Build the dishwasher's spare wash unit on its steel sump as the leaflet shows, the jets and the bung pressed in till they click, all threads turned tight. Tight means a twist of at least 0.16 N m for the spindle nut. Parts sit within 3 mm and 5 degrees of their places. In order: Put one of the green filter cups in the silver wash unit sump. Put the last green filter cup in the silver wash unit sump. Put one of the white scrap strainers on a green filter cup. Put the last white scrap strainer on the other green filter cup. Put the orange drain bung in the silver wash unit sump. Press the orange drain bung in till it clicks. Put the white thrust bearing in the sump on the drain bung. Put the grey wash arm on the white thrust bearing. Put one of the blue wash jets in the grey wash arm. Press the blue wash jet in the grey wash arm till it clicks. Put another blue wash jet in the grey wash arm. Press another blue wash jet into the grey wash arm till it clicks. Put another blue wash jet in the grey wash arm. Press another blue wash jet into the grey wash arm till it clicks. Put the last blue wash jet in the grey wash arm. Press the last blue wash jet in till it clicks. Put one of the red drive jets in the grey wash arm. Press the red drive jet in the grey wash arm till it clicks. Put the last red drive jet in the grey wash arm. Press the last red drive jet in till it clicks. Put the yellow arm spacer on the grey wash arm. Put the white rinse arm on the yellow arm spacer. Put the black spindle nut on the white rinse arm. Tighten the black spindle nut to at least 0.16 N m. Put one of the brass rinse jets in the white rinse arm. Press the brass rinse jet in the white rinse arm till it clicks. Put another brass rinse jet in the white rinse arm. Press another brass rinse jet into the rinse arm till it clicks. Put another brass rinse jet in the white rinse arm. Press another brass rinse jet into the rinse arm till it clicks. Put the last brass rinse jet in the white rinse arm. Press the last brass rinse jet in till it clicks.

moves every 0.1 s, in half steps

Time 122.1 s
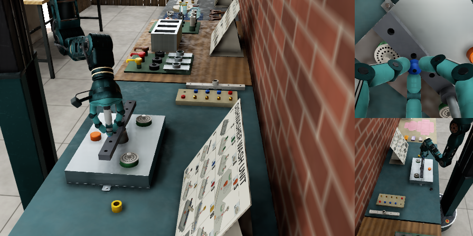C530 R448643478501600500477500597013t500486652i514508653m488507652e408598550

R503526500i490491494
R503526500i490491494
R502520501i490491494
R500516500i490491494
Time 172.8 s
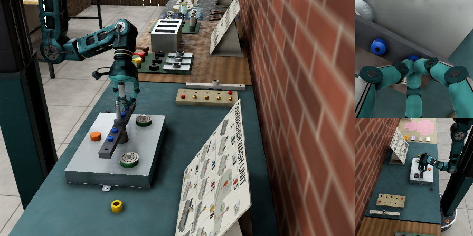C530 R454647531501600500512500599000t500492652i507504652m493504653e393608558

R500484500t500485500i513507500m487508499
R512472504500498500500
R525474510500496500500m493504501
R549488520501494498500t500498500
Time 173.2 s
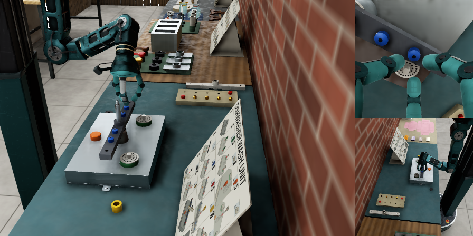C530 R456643532500600500510500599028t500478652i519511652m481511652e397608558

R572502533501492498500
R591512547501490498500
R599516560501490498500
R601518576501488498500
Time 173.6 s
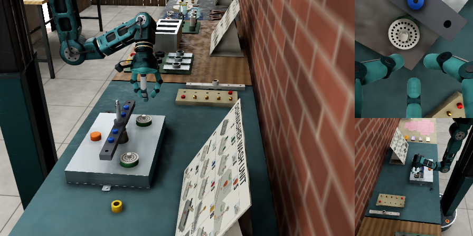C530 R474644541501600501504499600030t500477652i520512652m480512653e411608557

R595520587501488498500
R590520595501488498500
R582520602503488500500
R572522610503490500500
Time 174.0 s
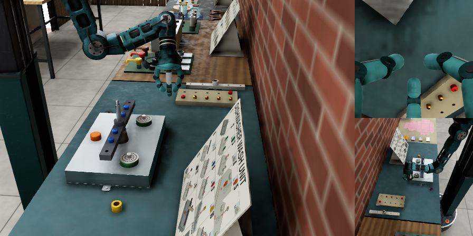C530 R493648560501600501495499600030t500477652i520512652m480512653e429604562

R561524614501490498500
R549526618501490498500
R537528617500490500500
R522528604500492500500
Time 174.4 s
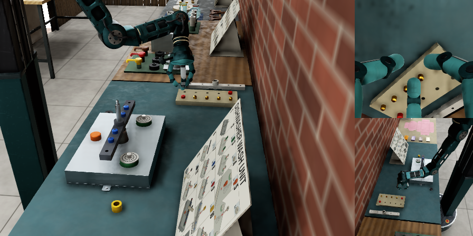C530 R504653584501600501488499599030t500477652i520512652m480512653e441598574

R509528585500496500500
R499526560500498500500
R497520539500498500500
R499512519
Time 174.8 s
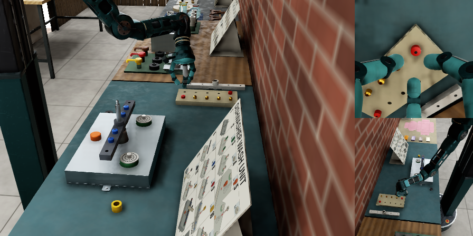C530 R505657598501600500486500599030t500477652i520512652m480512653e446593582

R499506504
hold
hold
R500502500
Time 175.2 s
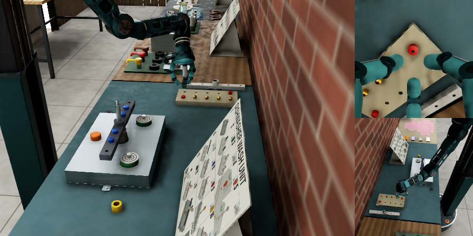C530 R505658599501600500485500599030t500477652i520512652m480512653e446593582

R500506500
R500520500
R500538497
R500554497
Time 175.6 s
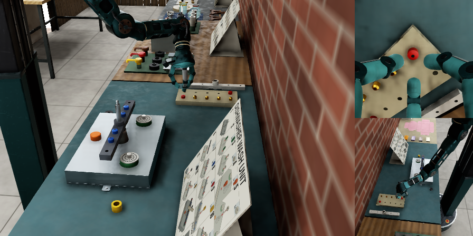C530 R505663599500600500485500599030t500477652i520512652m480512653e446593582

R501558498
R501548498500500500500
R500532500
R502516501
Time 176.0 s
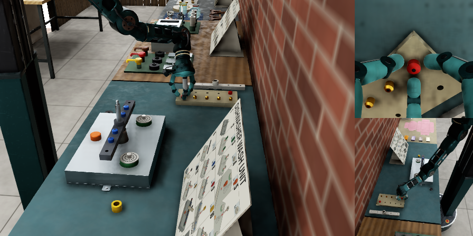C530 R505672599500600500485500599030t500477652i520512652m480512653e450590584

R500506500
hold
hold
Rt500503500i498499500m503498500
Rt500505500i496498500m505497500
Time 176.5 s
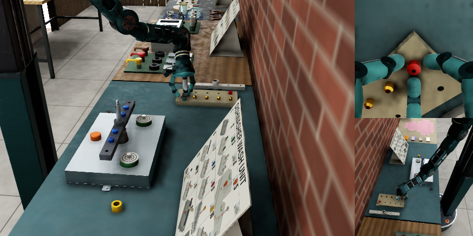C530 R505672599500600500485500599027t500478652i519511652m481511653e450590584

Rt500505500
Rt500505500i496498500m505497500
Rt500505500i496498500m505497500
Rt500505500i496498500m505497500
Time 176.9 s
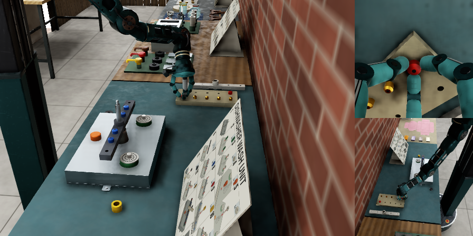C530 R505672599501600500485500599016t500484653i515509653m486508653e450590584

Rt500500499i496497500m501499500
Rt500502499i498499499m503498498
Rt500507497i493496496m509495495
Rt500511495i489493493m514492492
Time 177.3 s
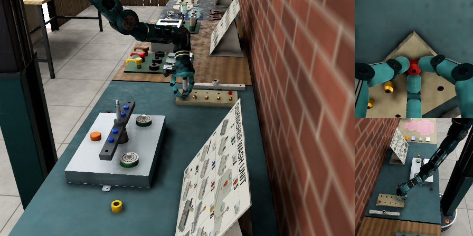C530 R505672599500600500485500599014t500485652i513508652m487507653e450590584

R500500500t500511495i488493493m514491492
R500488500
R501474498
R508462486502500501500
